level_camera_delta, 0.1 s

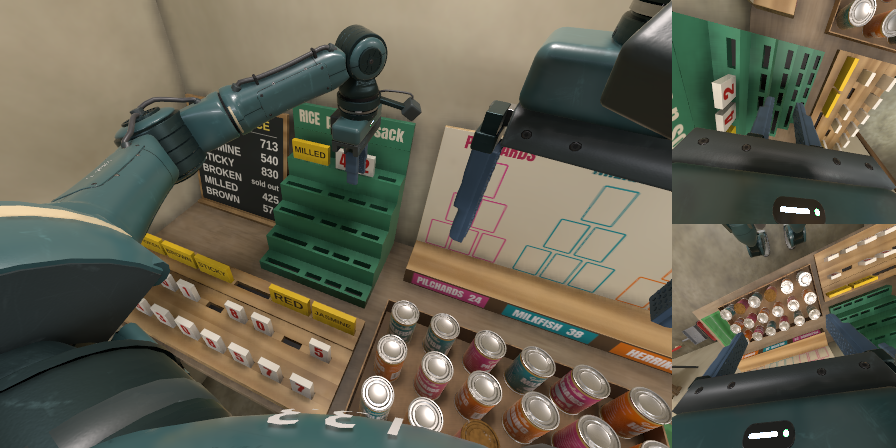R 144 153 133, 0 100 0, -83 0 56, 110. L 39 329 500, 2 100 6, -42 6 -91, 28. Base. Head 34 43. Camera 624, 0 68 73, 100 0 0

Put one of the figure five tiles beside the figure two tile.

R500500500 L488534458498500500500 B500500500 E500500
